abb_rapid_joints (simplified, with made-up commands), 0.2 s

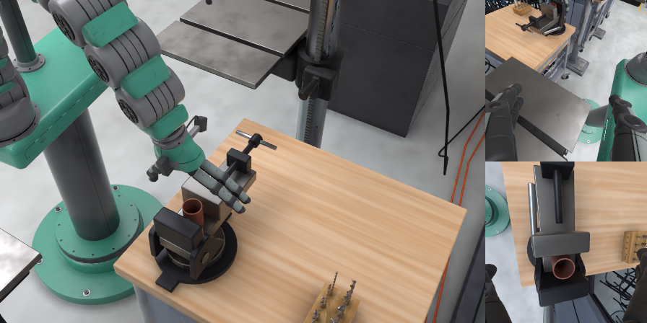R joints 18 8 -6 21 21 19 -17, 659 -298 990, 23 8 -97, 97 -8 23, 126, tips 0 -102 126, 12 100 130, -12 102 129. L joints 34 -4 19 34 8 22 -2, 353 174 1082, 23 -66 -71, -92 -39 7, 126, tips 0 75 145, 12 -74 147, -12 -74 147. Camera 989 -805 1731, -29 61 -74, 90 43 0
T_ROB_R: MoveAbsJ [18.0,8.4,-6.0,21.3,21.1,19.4,-16.9], v10, fine, tool0;
T_ROB_R: g_MoveTo 126.1;
T_ROB_R: Set_thumb [0.0,-101.7,125.6];
T_ROB_R: Set_index [11.5,100.5,129.8];
T_ROB_R: Set_middle [-11.5,102.5,128.6];
T_ROB_L: MoveAbsJ [34.5,-4.3,19.0,34.0,8.2,21.5,-2.1], v10, fine, tool0;
T_ROB_L: g_MoveTo 126.1;
T_ROB_L: Set_thumb [0.0,75.1,145.5];
T_ROB_L: Set_index [11.5,-74.0,146.6];
T_ROB_L: Set_middle [-11.5,-74.0,146.6];

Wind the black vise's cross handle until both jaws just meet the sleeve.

T_ROB_R: MoveAbsJ [18.1,8.2,-11.6,19.6,23.8,21.0,-14.3], v300, fine, tool0;
T_ROB_R: Set_index [11.5,102.4,128.0];
T_ROB_R: Set_middle [-11.5,102.2,128.9];
